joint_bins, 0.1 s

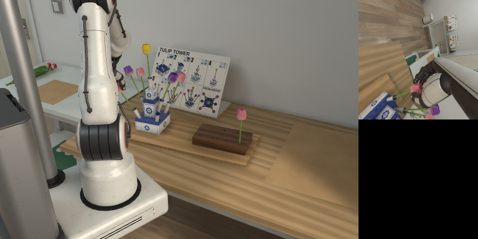R joints -55 13 114 37 28 -129, 372 526 239, 53 18 -83, -59 79 -20, 26, tips 21 41 177, 34 87 178, 8 90 179, -14 61 79, -31 59 72. Torso joints 581. Base. Camera -253 -751 850, 52 70 -49, 79 -61 -2

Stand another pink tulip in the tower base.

128 129 128 129 127 127 21 128 127 128 128 128 128 128 128 128 128 128 128 128 128 128 128 128 128 128
